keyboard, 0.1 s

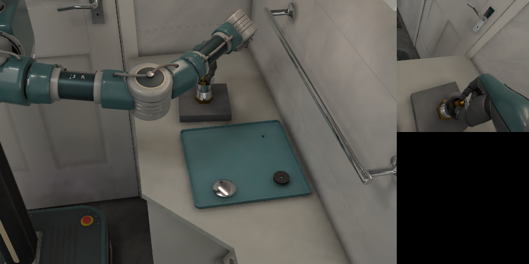R 27 760 1086, -1 100 1, -67 -1 74, 5, tips 15 33 124, 16 63 125, 7 43 70, -10 40 63, -21 39 57. Base. Camera 879, 1 67 74, 100 -1 0

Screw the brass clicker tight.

> x5 middle 0 0 -1 ring 0 0 -2 little 1 1 -1
